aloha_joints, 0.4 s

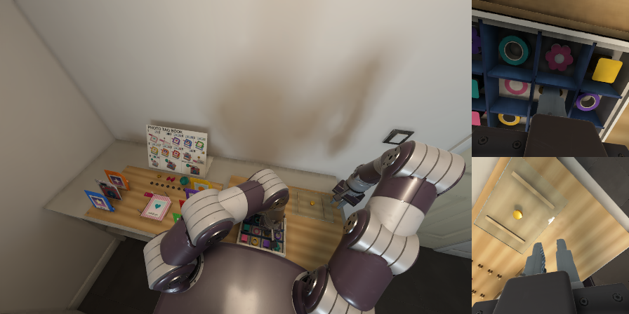R joints 25 49 -8 108 0 31 15, 443 -367 1025, 1 0 -100, -64 -77 0, 20. L joints -48 46 41 82 0 11 48, 304 -82 864, 0 0 -100, -1 -100 0, 0. Torso joints 838. Base. Camera 19 15 1712, 65 14 -74, 21 -98 0
[-0.839, 0.797, 0.715, 1.429, -0.006, 0.194, 0.838, 0.00, 0.435, 0.854, -0.144, 1.887, 0.004, 0.538, 0.255, 0.21, 0.838, 0.000, 0.000, 0.000]

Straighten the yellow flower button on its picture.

[-0.853, 0.719, 0.713, 1.486, -0.003, 0.219, 0.842, 0.00, 0.434, 0.852, -0.144, 1.889, 0.003, 0.538, 0.256, 0.21, 0.837, 0.000, 0.000, 0.000]
